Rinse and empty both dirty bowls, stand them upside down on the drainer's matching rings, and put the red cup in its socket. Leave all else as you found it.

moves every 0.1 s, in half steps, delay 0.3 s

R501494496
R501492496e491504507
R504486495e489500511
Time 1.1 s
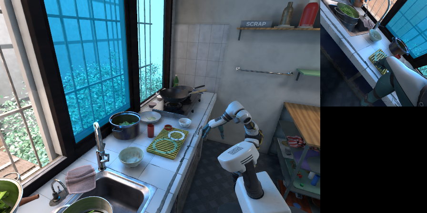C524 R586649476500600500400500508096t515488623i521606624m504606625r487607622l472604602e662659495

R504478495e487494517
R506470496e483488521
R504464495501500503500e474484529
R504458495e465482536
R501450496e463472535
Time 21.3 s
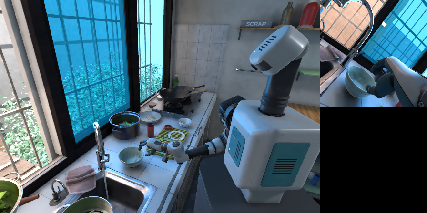C524 R478669462440575526431434530035t515521624i523572625m506572626r490540567l479539560e602639452

R489552504t500505500i500495500m500495500
R490538501t500505499i500497499m500497499
R491534503t500502500i500497500m500496500
R488528502t500502500i500499500m500499500
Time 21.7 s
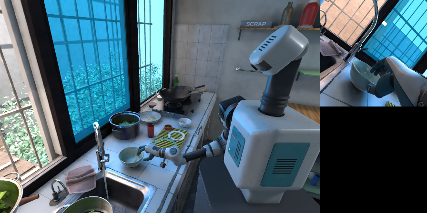C524 R475681463440575526431434530032t515523624i523570625m506571625r490540566l478539560e598642449

R491524503t501508499i500496500m500496499r500500498l501500499
R494514500t500501500i500500501m500499500r499500500l501500500
Rt500507498i500496499m500495499r500500499l500500499
Rt499500500i500499500m500499500r500500501l500500501
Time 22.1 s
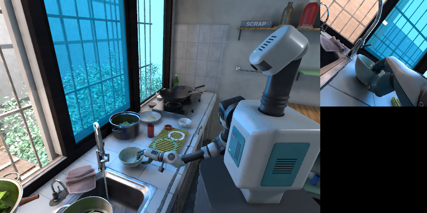C524 R473689464440575526431434530023t515528624i523566625m506566625r490540566l478539559e594643448

Rt500507499i500496499m500497499r500500498l500500498
Rt501511497i499494498m500495498r500500497l501500497
Rt502515495i499492498m500493498
Rt501512495i499493498m500494498r500500497l501501498
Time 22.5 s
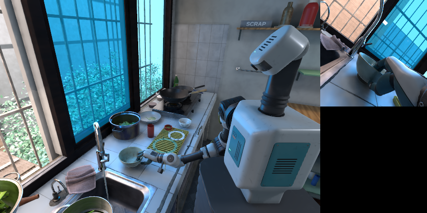C524 R473691464439575526431434530014t515534623i523563625m506562624r490540565l479539559e593644447

Rt501509497m500496499r500500497l500500498
Ri499495499m500496499l500500498
Rt501509497m500495499r500500497l500500498
Rt501510496i499494498l500501498
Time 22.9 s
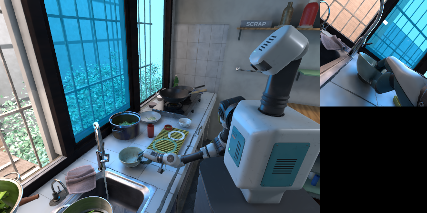C524 R473691464440575526431434530001t516542621i523558623m506558623r490540562l479540556e593644447

Rm499494498r500501497l500501498
Ri500493498l500501498
hold
Rt501511496r499501499l500501499
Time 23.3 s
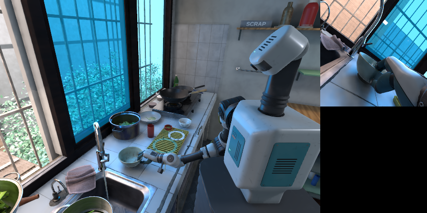C524 R473691464440575526431434530000t516542621i522557624m506557624r490540559l479540553e593644447

Rm500494497
Rr499502499
R499496498
R499484496
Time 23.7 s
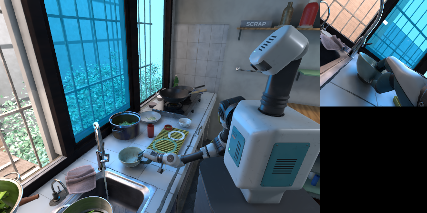C524 R473691464440575526431434530000t516542621i524557624m505557624r490542556l478542551e593644447

R498468494500498500500
R496452482500490500500
R496446470500480500500
R493450462503474501500
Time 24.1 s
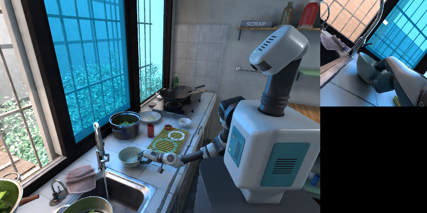C524 R473690464440576526431434530000t516542622i524557624m506557624r490543556l478542551e593644447

R493458458501472502500
R493470462501474502500
R494478470501480502500
R496488482500488500500
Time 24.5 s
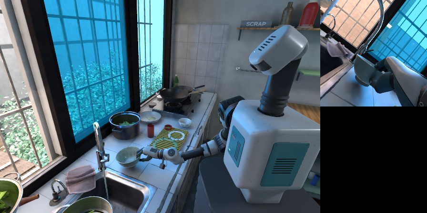C524 R472682460438576519427435522000t516541622i524556624m506557624r490543556l478542551e595641452

hold
Rt502513495m500492496
R501492496501500504500
hold
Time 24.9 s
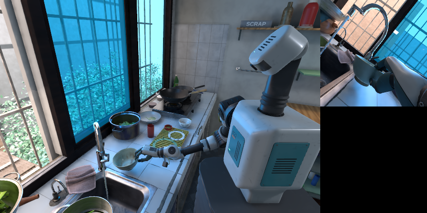C524 R471679454436576510425435512000t515541622i524556624m506558624r490543556l478542551e595637457

hold
R499494498
hold
hold
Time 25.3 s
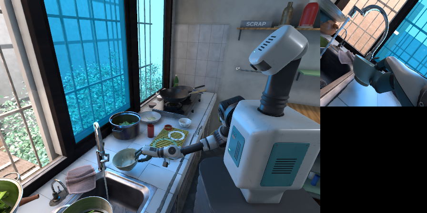C524 R471678454435576510425434511000t515541622i524556624m506557624r490543556l478542551e595637457

hold
hold
R501492496
R501490496t503513495i498493498
